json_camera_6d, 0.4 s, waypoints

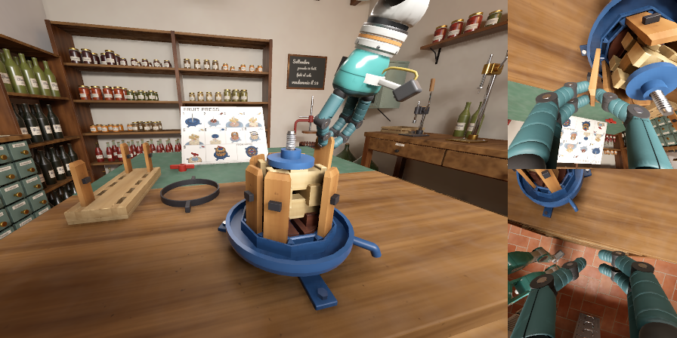R 334 1 128, -23 78 59, 86 -13 49, 17, tips 0 -18 146, 12 17 147, -12 17 147. L 144 -58 361, -21 77 61, -85 17 -51, 4, tips 0 11 145, 12 -11 146, -12 -10 147. Base. Head 24 17. Camera 242, 0 -96 -30
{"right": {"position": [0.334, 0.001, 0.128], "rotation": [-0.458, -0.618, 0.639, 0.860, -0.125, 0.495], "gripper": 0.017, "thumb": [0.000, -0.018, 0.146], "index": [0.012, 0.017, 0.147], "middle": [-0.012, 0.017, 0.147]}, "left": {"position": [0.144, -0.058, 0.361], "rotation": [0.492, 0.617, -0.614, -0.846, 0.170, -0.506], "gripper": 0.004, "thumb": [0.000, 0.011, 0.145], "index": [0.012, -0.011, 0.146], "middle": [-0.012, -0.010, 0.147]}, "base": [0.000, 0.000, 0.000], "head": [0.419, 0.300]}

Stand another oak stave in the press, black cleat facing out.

{"right": {"position": [0.334, 0.002, 0.128], "rotation": [-0.458, -0.618, 0.639, 0.860, -0.125, 0.494], "gripper": 0.017, "thumb": [0.000, -0.017, 0.146], "index": [0.012, 0.017, 0.147], "middle": [-0.012, 0.016, 0.147]}, "left": {"position": [0.146, -0.056, 0.355], "rotation": [0.489, 0.613, -0.621, -0.847, 0.166, -0.504], "gripper": 0.000, "thumb": [0.000, -0.002, 0.139], "index": [0.012, 0.000, 0.142], "middle": [-0.012, 0.001, 0.142]}, "base": [0.000, 0.000, 0.000], "head": [0.417, 0.300]}
